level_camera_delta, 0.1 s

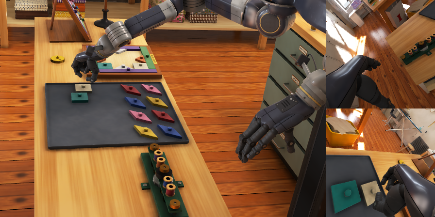R -195 784 1556, -5 100 3, -82 -6 57, 10, tips 18 29 107, 17 65 108, 6 44 74, -10 40 66, -21 39 59. L 281 576 889, 0 100 0, 97 0 23, 96, tips 15 12 123, 21 -106 124, 4 -106 125, -13 -107 122, -28 -104 102. Base. Camera 827, 5 49 87, 99 -10 0

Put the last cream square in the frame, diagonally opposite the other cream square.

R499510499500502500500t500500500i500500500m500500500r500500500l500500499 L500500500500500500500
